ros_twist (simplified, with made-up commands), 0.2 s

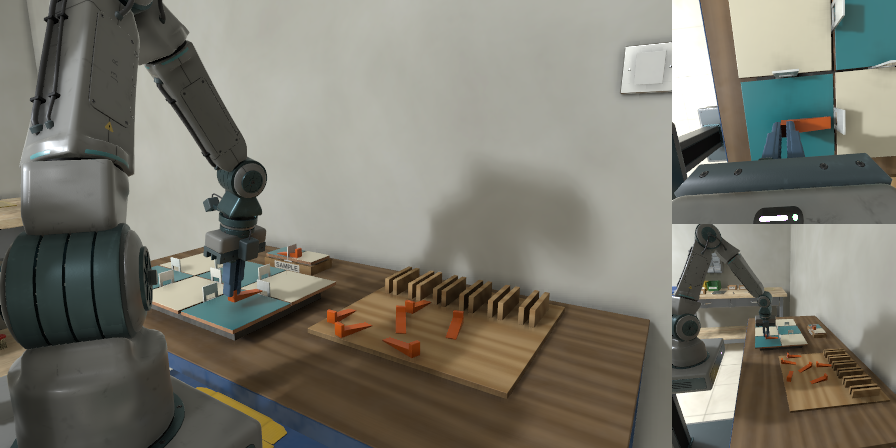R 416 206 900, -1 20 -98, 100 0 -1, 7. Base. Camera -132 -457 1202, 78 59 -21, 60 -80 -2

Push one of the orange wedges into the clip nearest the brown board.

twist: {linear: {x: -0.001, y: 0.001, z: -0.013}, angular: {x: 0.00, y: 0.00, z: 0.00}}
gripper: {position: 0.001}
cmd_vel: {linear: {x: 0.000, y: 0.000}, angular: {z: 0.00}}
